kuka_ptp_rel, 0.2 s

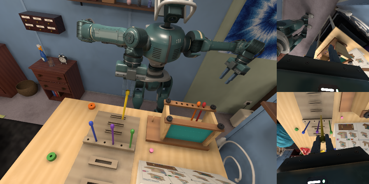R joints 123 48 -102 95 -81 96 -131, 500 -272 360, 22 -12 -97, 9 99 -10, 17. L joints 101 83 -78 121 112 -100 -41, 334 324 294, 2 -20 -98, 99 11 -1, 39. Torso joints 507. Base. Camera 869 -304 719, -71 15 -69, 12 99 9

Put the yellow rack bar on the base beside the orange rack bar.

R: PTP_REL {A1 1.33, A2 -3.50, A3 2.37, A4 2.23, A5 2.45, A6 0.00, A7 -1.29}
R: GRIP(0.0)
L: PTP_REL {A1 0.07, A2 -0.04, A3 0.05, A4 0.01, A5 0.06, A6 -0.07, A7 0.08}
